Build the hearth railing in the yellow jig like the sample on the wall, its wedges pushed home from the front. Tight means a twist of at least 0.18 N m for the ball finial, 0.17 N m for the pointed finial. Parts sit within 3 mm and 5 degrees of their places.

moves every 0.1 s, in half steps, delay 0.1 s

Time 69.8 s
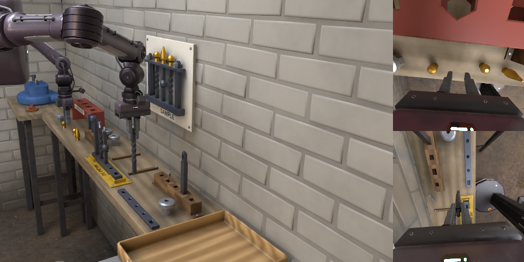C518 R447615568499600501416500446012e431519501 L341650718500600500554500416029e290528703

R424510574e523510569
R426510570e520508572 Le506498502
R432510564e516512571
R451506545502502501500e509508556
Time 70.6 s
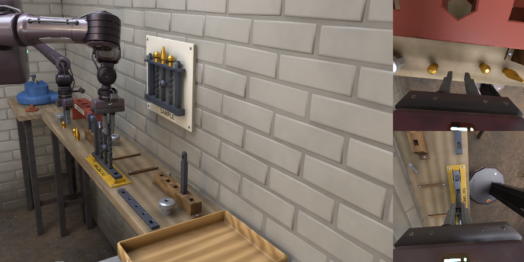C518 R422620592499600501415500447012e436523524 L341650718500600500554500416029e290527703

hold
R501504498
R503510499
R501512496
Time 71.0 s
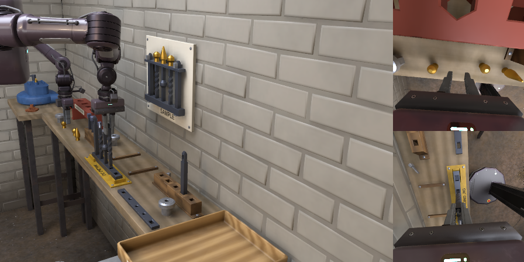C518 R422620592499600501415500447012e436523524 L341650718500600500554500416029e290527703

R499512496
R497512497
R497514497
R499516497
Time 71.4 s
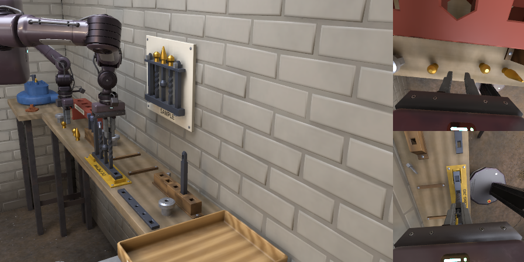C518 R423623592499600501415500447012e436525524 L341650718500600500554500416029e290527703

R499516497
R499508497
hold
hold
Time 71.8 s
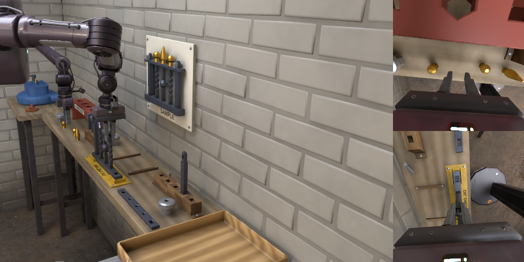C518 R423627592499600501415500447012e437527525 L341650718500600500554500416029e290527703

R499500497500500500519
hold
hold
hold
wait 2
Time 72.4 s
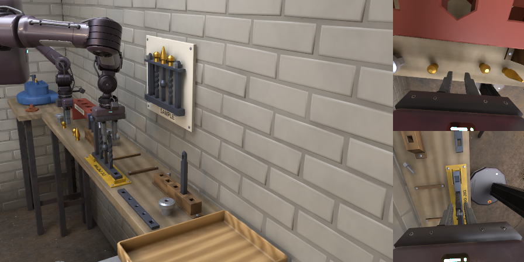C518 R422627592499600501415500447031e437527525 L341650718500600500554500416029e290527703

R503498492500500500510
R510494484
R525488468
R540482450
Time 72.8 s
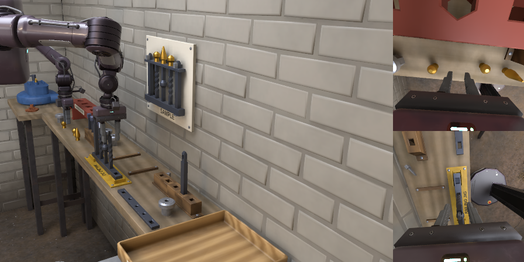C518 R424626590499600501415499447041e436526524 L341650718500600500554500416029e290527703

R552476435
R560474428
R564472424e479476436
R564472424e477476442
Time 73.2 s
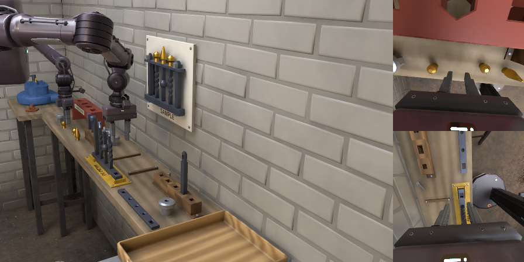C518 R437621576499600501415499447041e434523509 L341650718500600500554500416029e290527703

R565472427e477482448
R567474428
R571478429
R574482432
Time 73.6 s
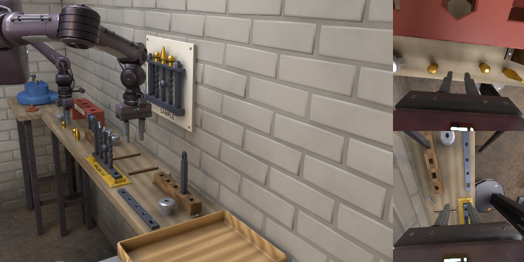C518 R452615560499600501415500447041e429519497 L341650718500600500554500416029e290528703

R576484437
R579486442
R584490446499500497500e508490515
R586494451
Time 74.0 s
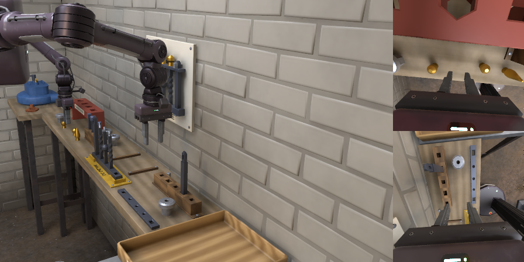C518 R470612547499600501415499447041e426518493 L341650718500600500554500416029e290528703

R586494457
R580498462
R565500469
R541500478
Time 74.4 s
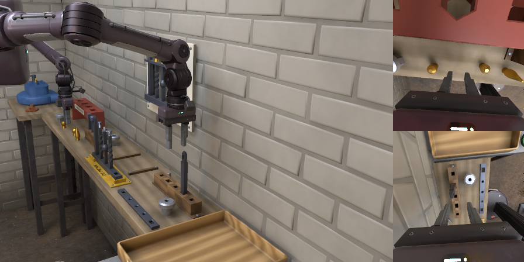C518 R489611539499600501415500447041e430517500 L341650718499600500554500416029e290528703

R521498488
R506496494
R499498497
hold
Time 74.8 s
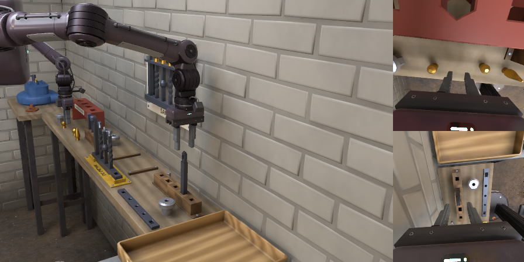C518 R494611537499600501415500447041e432518503 L341650718500600500554500416029e290528703

hold
hold
R498512499
R498526499
R499544497500502500500
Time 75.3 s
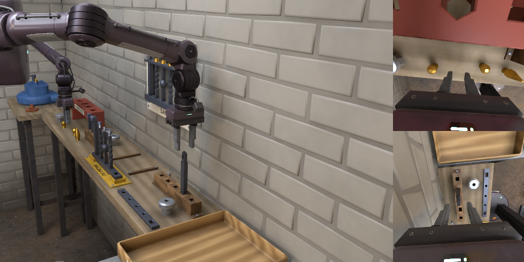C518 R494612537500600501415500447041e432518504 L341650718500600500554500416029e290528703

R499556497
R496558499
R496550499
R499536497
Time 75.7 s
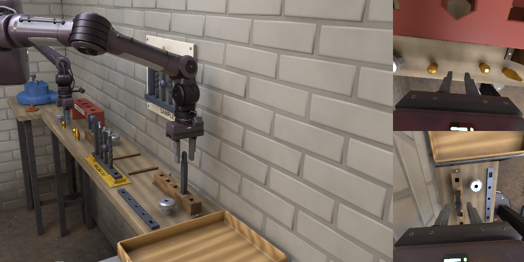C518 R494624537499600500415500448041e433524506 L341650718499600500554500416029e290528703

R498524499
R498510499
hold
hold
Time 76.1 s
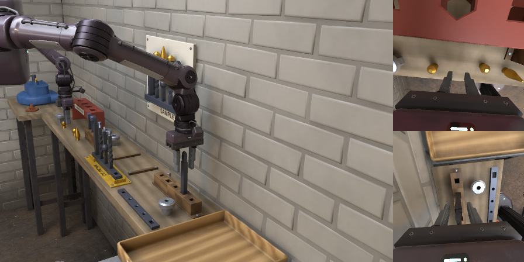C518 R494630537499600500415500448041e433527508 L341650718500600500554500416029e290528703

R496498499500500500460
hold
hold
R499500497
hold
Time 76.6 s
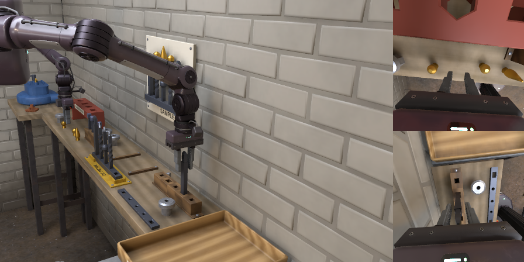C518 R494630537499600500415500448025e433527508 L341650718500600500554500416029e290528703

hold
hold
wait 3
R496484499
R496468499
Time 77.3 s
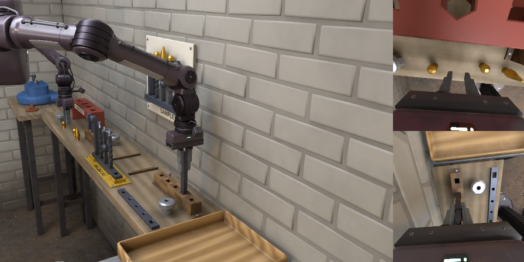C518 R494630537500600500415500448014e433527508 L341650718500600500554500416029e290528703

R499450497
R496436499e497464495
R485430506
R470438519
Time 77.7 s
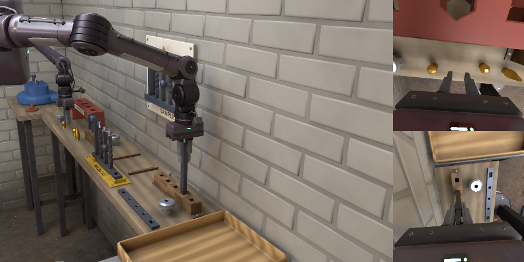C518 R494621537499600500415500448014e432522505 L341650718499600500554500416029e290528703

R445466536
R423494552
R411508557
R411512558
